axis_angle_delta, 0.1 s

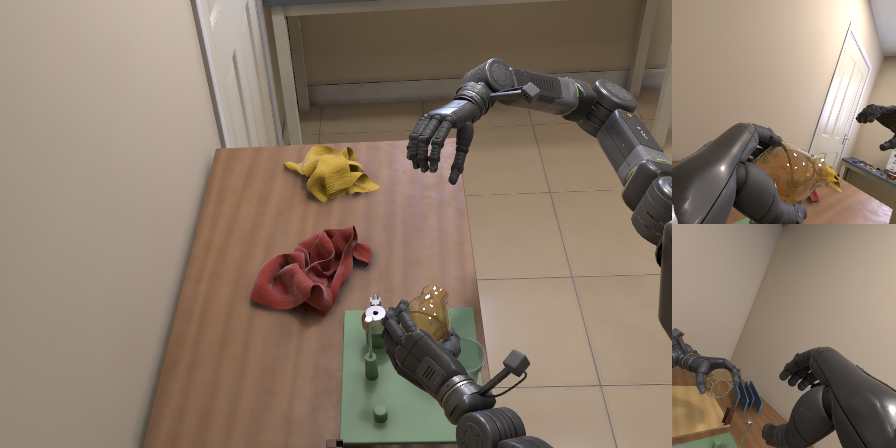R 420 -332 328, 39 66 -64, 62 33 71, 58, tips 15 10 125, 21 83 126, 4 83 125, -12 84 122, -28 86 109. L 509 -95 229, -22 -91 -34, -80 37 -47, 68, tips 15 -7 124, 21 -90 125, 4 -91 125, -12 -86 122, -28 -88 109. Camera 711 711 1164, -7 -75 -66, -98 16 -8

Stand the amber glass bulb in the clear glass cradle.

right position: 0.4 0.8 0.1; rotation: -0.52 -0.45 0.72 7.9; gripper: 5.8; thumb: 0.0 0.0 0.0; index: 0.0 0.0 0.0; middle: 0.0 0.0 0.0; little: 0.0 0.0 0.0
left position: -0.9 0.0 0.5; rotation: -0.48 0.78 0.41 8.0; gripper: 5.3; thumb: 0.1 -1.9 -0.1; index: -0.1 1.3 0.0; middle: 0.0 0.7 -0.1; ring: 0.0 0.0 0.0
